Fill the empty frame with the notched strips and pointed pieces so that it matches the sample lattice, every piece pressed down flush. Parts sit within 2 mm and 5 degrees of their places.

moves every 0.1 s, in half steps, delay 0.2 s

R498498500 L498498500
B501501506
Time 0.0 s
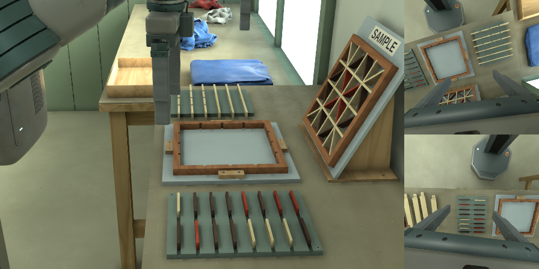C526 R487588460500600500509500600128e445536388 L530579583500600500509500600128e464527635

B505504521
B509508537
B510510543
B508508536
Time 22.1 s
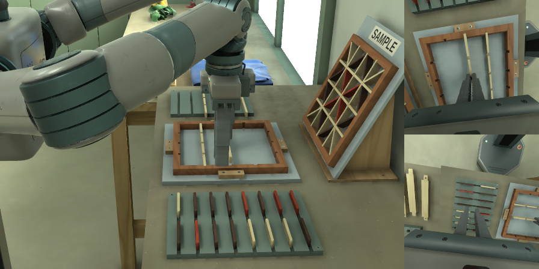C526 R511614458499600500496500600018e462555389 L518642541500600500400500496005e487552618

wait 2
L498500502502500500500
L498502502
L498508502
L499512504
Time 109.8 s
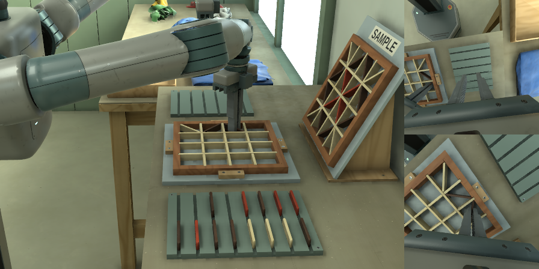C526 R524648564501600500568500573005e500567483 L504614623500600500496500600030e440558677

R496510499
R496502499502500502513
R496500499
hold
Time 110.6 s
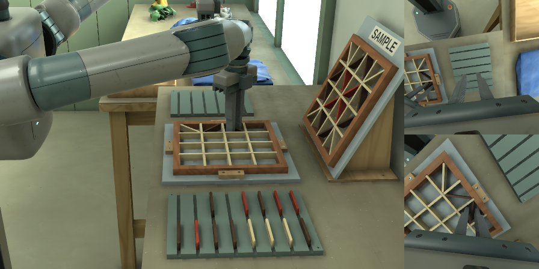C526 R524648564500600500568500573018e500567483 L504614623500600500496500600030e439558677

R502454482500504500500
R504456462500506500500
R509466434500512500500
R512474410500516500500
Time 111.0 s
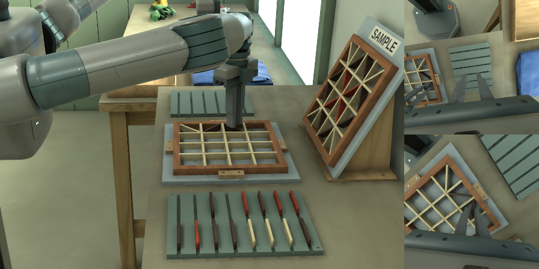C526 R524643563500600500569500572018e499564482 L504614623500600500496500600030e439558677

R515484387500522500500e501482404
R518490373500526500500e496482390
R519494363500526500500
R519496361500528500500
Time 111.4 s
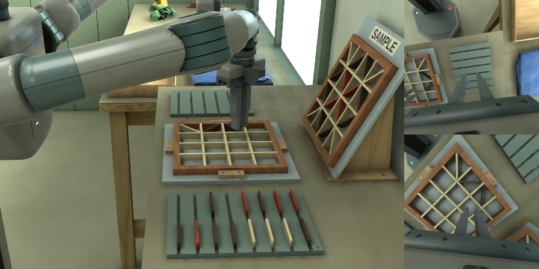C526 R528639544500600500578499563018e499559464 L505614623500600500496500600030e439558677

R519498361500528502500
R521500361500528502500
R521500359498526502500
R519498359498526500500e470502397
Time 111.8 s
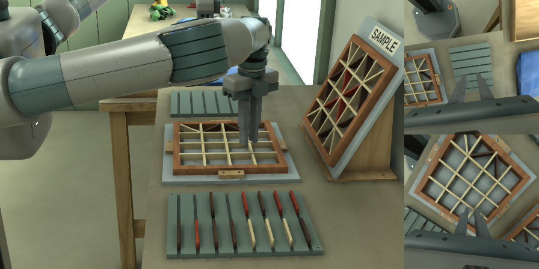C526 R531638523500600501586499551018e497558448 L504614623500600500496500600030e439558677

R519498361498526500500e465498402
R519498361500528500500
R519498361500528500500
R521498359500528500500
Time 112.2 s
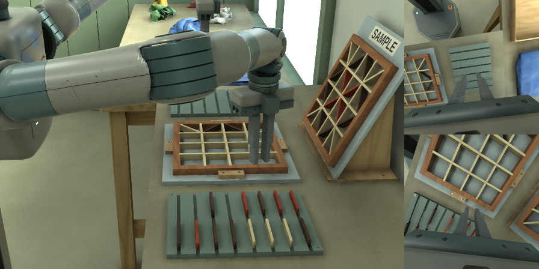C526 R535638499500600500593500537018e492558429 L504614623500600500496500600030e439558677

R521498359498526500500
R521500361498526500500e457508427
R519504371500524500500
R516510383500524500500
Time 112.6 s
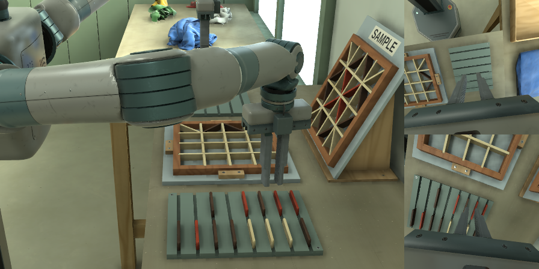C526 R539638475500600500598500521018e485560412 L504614623500600500496500600030e439558677

R514518403500520500500
R509522424498514500500
R508522448498510500500
R504520466
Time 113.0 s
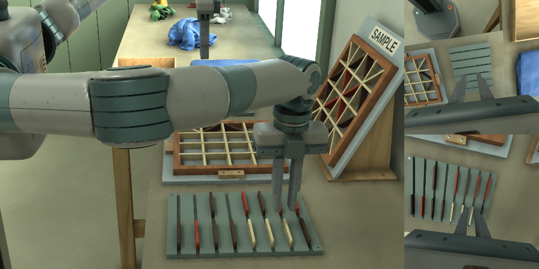C526 R542641454500600501600500507018e477563400 L504614623500600500496500600030e439558677

R500514484
R499508494
hold
R498500500
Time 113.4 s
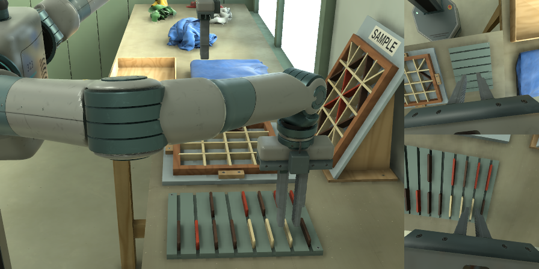C526 R543644450500600500600500504018e476565398 L504614623500600500496500600030e439558677

hold
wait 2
R498510500500502500500
R498522500
R498528500
